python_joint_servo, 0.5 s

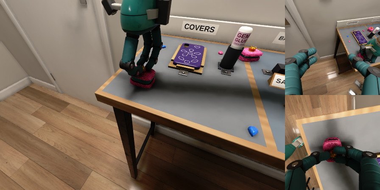R joints 86 36 -79 97 -96 82 -66, 428 -31 34, 0 0 -100, 81 -58 0, 6, tips 0 -13 130, 12 10 131, -12 11 131. L joints 54 75 -28 114 -90 57 -88, 518 195 249, 52 -56 -64, -73 -68 1, 75, tips 0 46 146, 12 -45 147, -12 -45 147. Torso joints 485. Base. Head -6 45. Camera 189 -8 193, 71 -7 -70, -10 -99 0
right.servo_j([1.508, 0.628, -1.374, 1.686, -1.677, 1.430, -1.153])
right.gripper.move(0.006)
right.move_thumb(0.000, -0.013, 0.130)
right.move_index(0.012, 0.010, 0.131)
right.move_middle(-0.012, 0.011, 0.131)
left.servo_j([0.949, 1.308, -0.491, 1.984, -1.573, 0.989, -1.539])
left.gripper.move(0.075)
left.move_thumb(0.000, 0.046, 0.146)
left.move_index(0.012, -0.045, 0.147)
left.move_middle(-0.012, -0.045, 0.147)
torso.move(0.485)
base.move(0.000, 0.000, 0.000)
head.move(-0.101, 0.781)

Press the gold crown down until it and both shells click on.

right.servo_j([1.500, 0.624, -1.379, 1.682, -1.687, 1.422, -1.153])
right.gripper.move(0.000)
right.move_thumb(0.000, -0.011, 0.129)
right.move_index(0.012, 0.008, 0.130)
right.move_middle(-0.012, 0.007, 0.128)
left.move_index(0.012, -0.046, 0.147)
left.move_middle(-0.012, -0.046, 0.147)
head.move(-0.099, 0.780)
